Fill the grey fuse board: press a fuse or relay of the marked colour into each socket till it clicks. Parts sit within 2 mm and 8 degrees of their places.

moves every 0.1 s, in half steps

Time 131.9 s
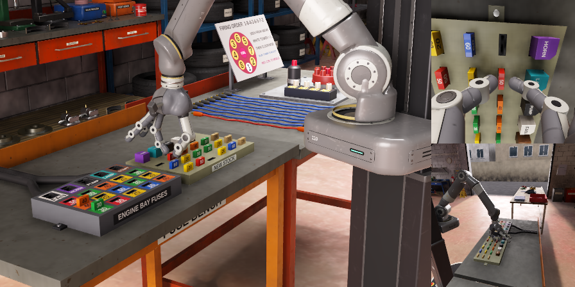C516 R467630680495600503416494555015t500480676i530625657m500519678r470624657e519490629

R500500500
hold
Rt500504500m500497500
R500502498m500496500
Rt500504500
Rt500504500m500496500
Rt500504500m500496500
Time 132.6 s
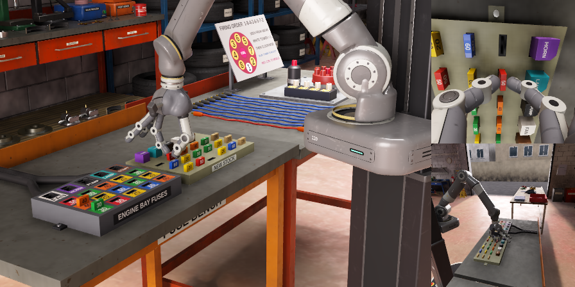C516 R467630680495600503416494555007t500484676i530625657m500515678r470624657e519490629

Rt500504500
Rt500503499i500499501m500495498r500499501
Rt500507497i500496504m500489495r500495505
Rt500510495i500492507m500483492r500493506
Ri500491507r500493506
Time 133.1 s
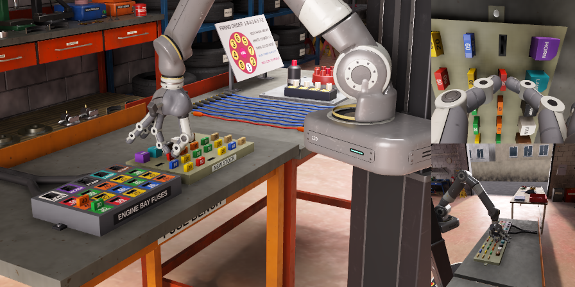C516 R467630680495600503416494555004t500486675i530620661m500513677r470620661e519490629

R500498500t500511495i500492507m500483493r500492506
R500486500i500492506r500492506
R500470500i500492505r500492506
R500458498i500492505r500492505
R494452491i500493504r500492505
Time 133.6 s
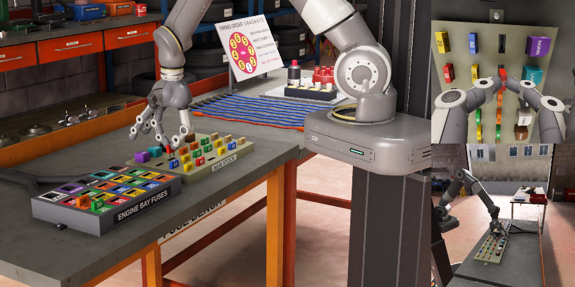C516 R467623679495600503416494554004t500486675i530607670m500513677r470608670e522488627

R478458465i500492504r500493504
R459468436i500493504r500493504
R448484417i500493504r500494503
R445496408i500494503r500495502
R443500406i500496502r500496502
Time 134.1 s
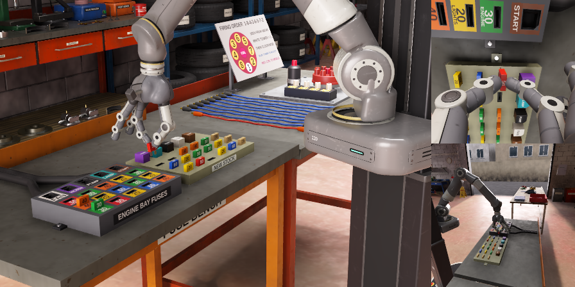C516 R455618659495600503416494555004t500486675i530598675m500513677r470599674e523486617

R443500406r500496502
R443500406i500498501r500496502
R443502406
R443500406
R443500406
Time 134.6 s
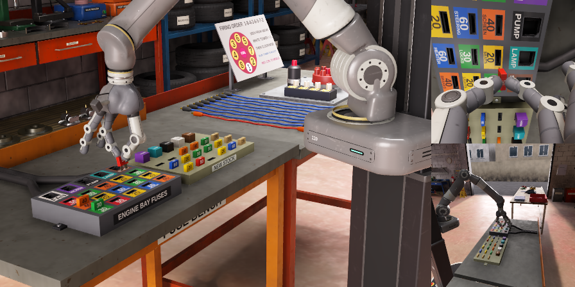C516 R438618633495600503416494555003t500486675i530595676m500513677r470595676e517489604

R443500406
R443500406
R443500408
R445500408
R445500411
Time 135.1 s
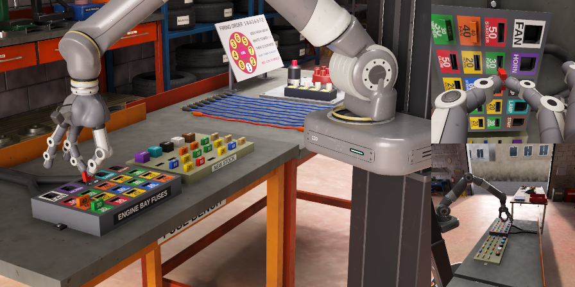C516 R422618607495600503416494555003t500486675i530595676m500513677r470595676e510497593

R451502419
R462512439
R476522461
R487522482
R495514495
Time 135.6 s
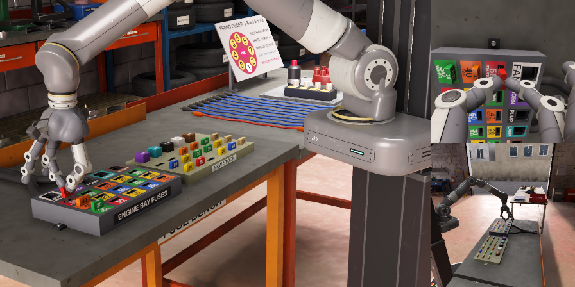C516 R414622594495600503416494554003t500486675i530595676m500513677r470595676e505506586

R500506500
hold
hold
hold
R502496500506500509500
R504494499511500517500
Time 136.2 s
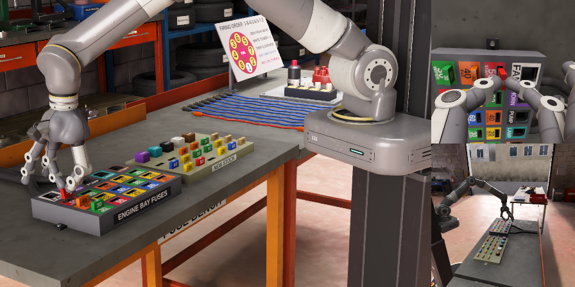C516 R414622595492600505417491554003t500486675i530595676m500513677r470595676e506505585

R504494497508500513500
hold
hold
hold
R500502500
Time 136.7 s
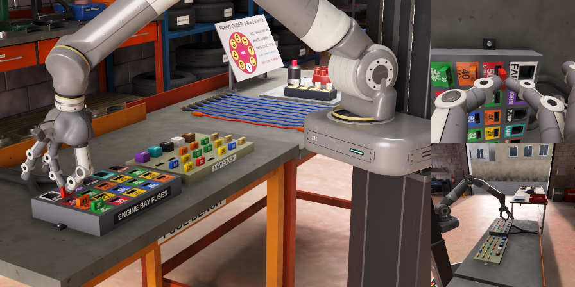C516 R415622595487599508417484554003t500486675i530595676m500513677r470595676e509503583

R500506500
hold
hold
hold
R500504500t500519491i500503498m500471484r500504498
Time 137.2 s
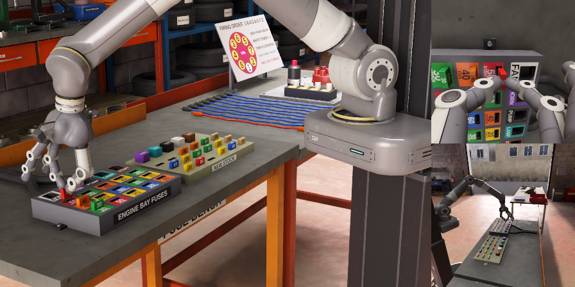C516 R415622594487599508417484554003t500486675i530595676m500513677r470595676e508503583

R502508500t500530483i500504498m500455470
R504510497t500534480i500502499m500450464r500502499
R506510497i500499500r500499500
R507514495i500497501r500498501
R507518495m500450463r500498501
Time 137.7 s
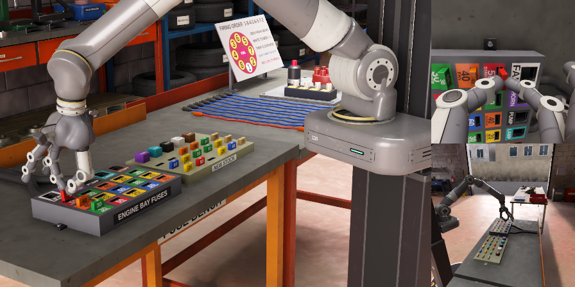C516 R415624594486599508417484554001t500489674i530596676m500513677r470596675e508503582

R507522495
R507526495
R507530495
R507532495i500499501m500450464r500499500
R507534495
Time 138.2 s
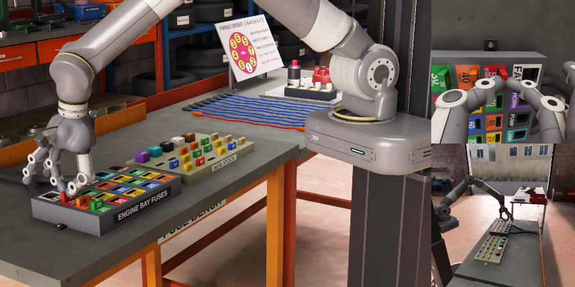C516 R415625594485598509418483554001t500489674i530595676m500514677r470595676e508503582

hold
R506532497
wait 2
R506534497
R506536497
R507538495
R507540495
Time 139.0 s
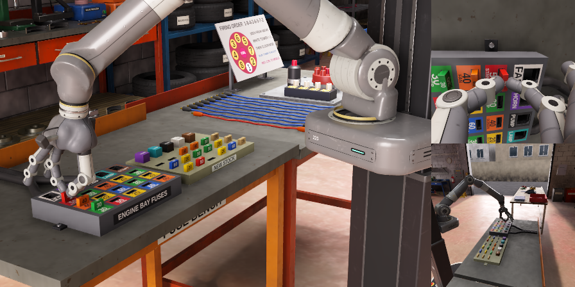C516 R416625594484598509418482554001t500490673i530595677m500514676r470594676e508503582

hold
hold
R506540497
R506542497
R507544495
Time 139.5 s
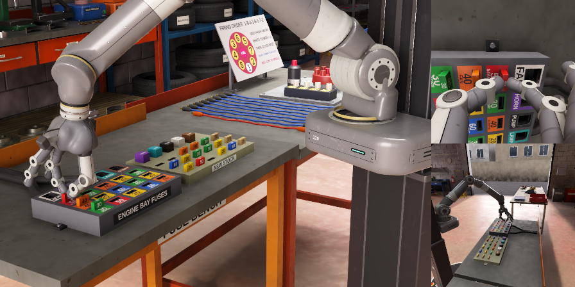C516 R416627594485598509418482554001t500490673i530595677m500515676r470594676e508504582

R506544497
Rm500449467
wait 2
R504530497t500516492m500471487
R504522497t500499500m500499500
R502516500t500499500m500501500
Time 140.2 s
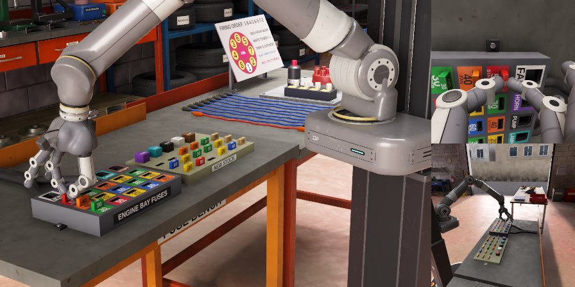C516 R416626594485598509418483554003t500489673i530595677m500515676r470594676e508504582

R500510500t500497500m500502500
R498498500
R498494500
R500482502
R505474505
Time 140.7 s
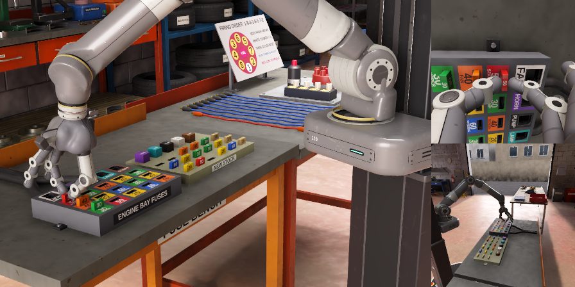C516 R416625594487599508417484554008t500486674i530595677m500518676r470594676e508503582

R520472521500500498500t500499500i500502499m500499500r500502499
R537474539t500495501i500516491m500500501r500515492
R556484558500500498500t500494502i500521488m500501502r500520489
R570494572498500498500t500494502i500521487
R573500577497500496500t500495502i500515489m500501501r500515490
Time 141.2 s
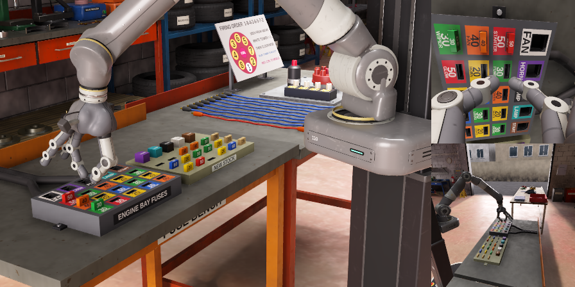C516 R428620606488599507417485554013t500482675i530613666m500518678r470612667e516493589

R573502577t500497501i500510492r500512491
R573502576499500496500i500507494m500501500r500509492
R575500575499500496500r500505495
R573500577499500496500t500499500i500502498
R573500577r500502498
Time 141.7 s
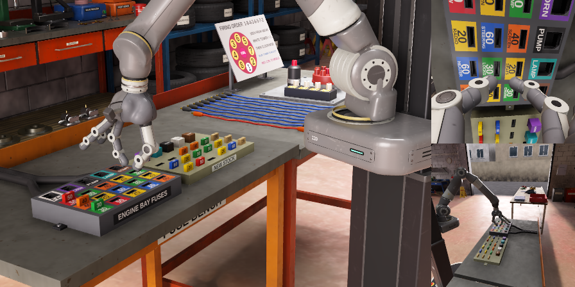C516 R449620628490599506417488554017t500479676i530624658m500519678r470623658e525484600

R573500576499500496500i500501499
R573500576
R573500577497500496500
R573500576
R573502576499502496500
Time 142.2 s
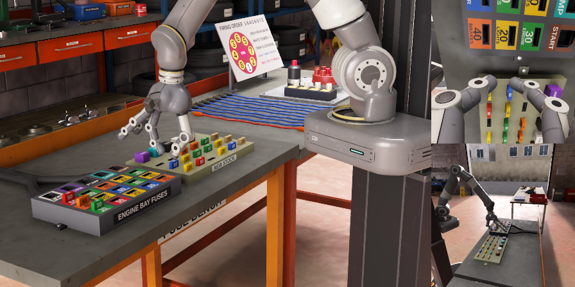C516 R469620649492600504416491554018t500478676i530624657m500520678r470624657e533479612

R573502576
R568512572499500496500
R559524564
R537538541
R517546518500500498500
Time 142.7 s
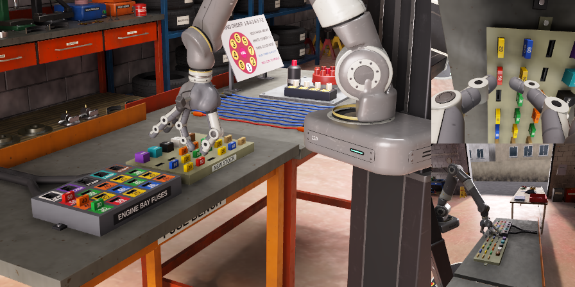C516 R486625666494600504416493554018t500478676i530624657m500520678r470624657e535479621

R505536503
R500520500
R502508500
hold
hold
R498500500t500504500m500496500
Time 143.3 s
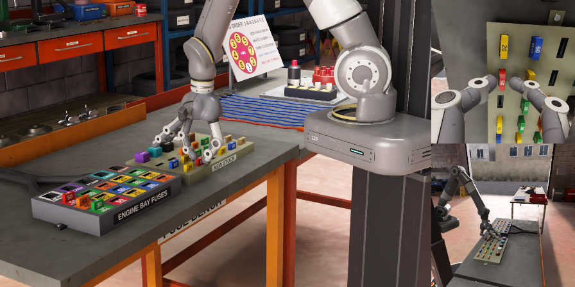C516 R487630667495600503416494554018t500478676i530624657m500520678r470624657e531481624

R498502500t500505500m500495500
hold
Rt500505500m500495500
Rt500505500m500495500
Rt500505500m500495500
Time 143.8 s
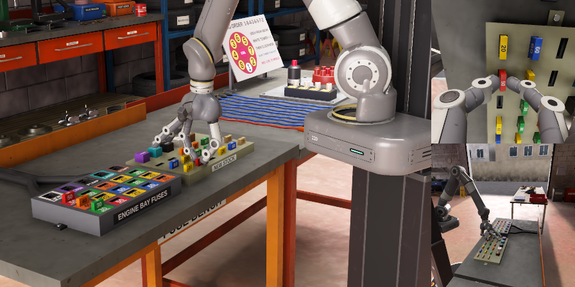C516 R487631667495600504416493554007t500484676i530624657m500514678r470624657e531481624

Rt500502499i500499501m500496498r500500501
Rt500506497i500494505m500489495r500497503
Rt500510495i500493506m500483492r500493506
R500498500t500511495i500492506r500493506
R500484500t500511495i500492506m500483492r500492506
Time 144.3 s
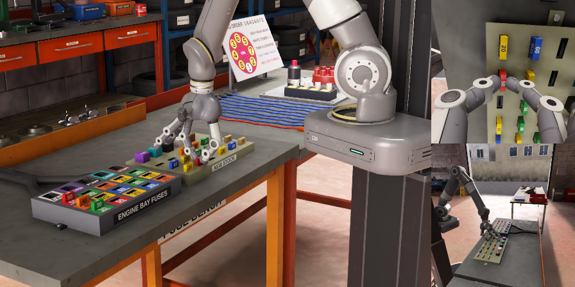C516 R487631667495600503416494554004t500485676i530618662m500512678r470619661e531481624

R500470500i500492506m500483493r500492506
R500458498i500492505r500492506
R494454489i500492505r500492505
R476460465i500492505r500492505
R460470438500500498500i500492505r500492505
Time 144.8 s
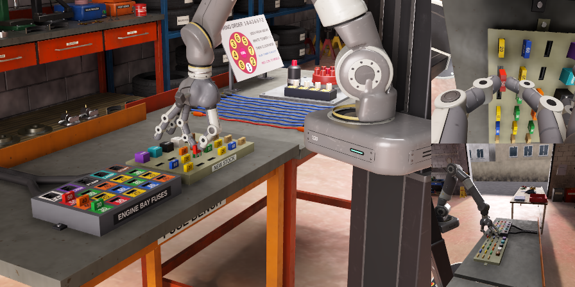C516 R484620664494600503416493554004t500485675i530607670m500512678r470608669e538477618

R449484419i500492505r500492505
R443496412i500492504r500492505
R443500408
R443500408
R443500408i500497501r500499500
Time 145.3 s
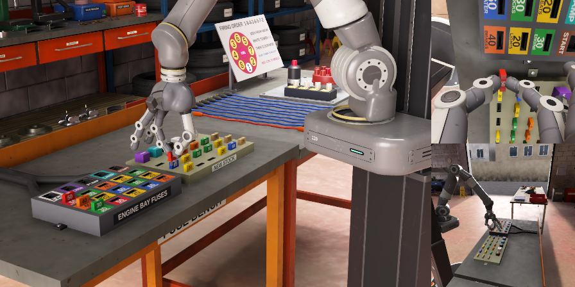C516 R469618639495600504416494554004t500485675i530597676m500512678r470598675e535478607

R443502408
R443502410
R443500410r500498500
R443498410
R443498410r500497501
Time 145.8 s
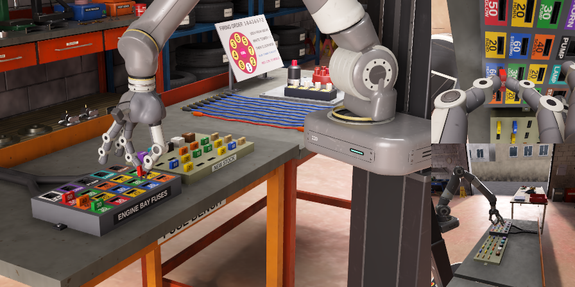C516 R453618614495600504416494554004t500485675i530594676m500512678r470596676e528483596

R446500413
R451504421
R462514441
R476522461
R489520482
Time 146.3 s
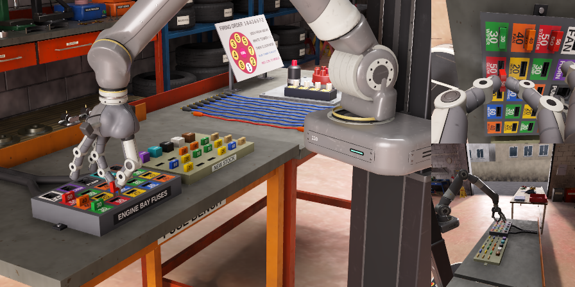C516 R441621595496600504416494554004t500485675i530594676m500512678r470595676e521490587

R497514494
R500508500
hold
hold
hold
R500502502t500514494i500502499m500478490r500502499
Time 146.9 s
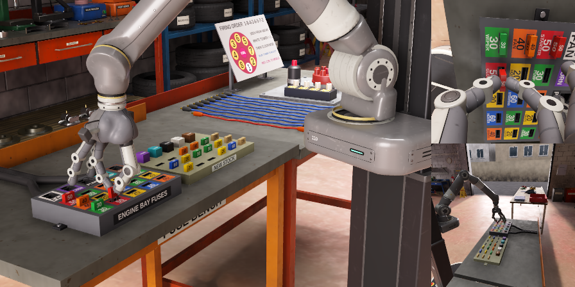C516 R441623594495600503416494554004t500485675i530594676m500512678r470595676e520490587

R500508502t500525487i500505498m500463478r500505498
R502510500t500535479i500504498m500451464r500504498
R504510497i500501500m500451464r500501500
R504512497i500498501m500450464r500498501
R504514497i500497501r500497501
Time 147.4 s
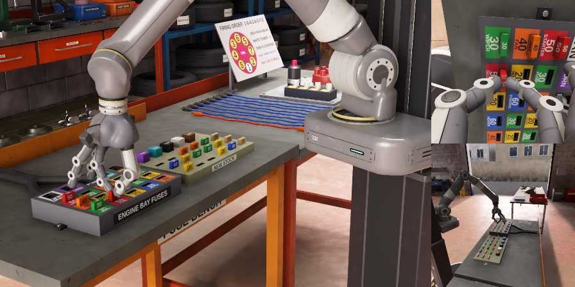C516 R441625594495600503416494554002t500487675i530597675m500512677r470597675e519491587

R504516497
R506520497
R506524497
R504526499
R504522499
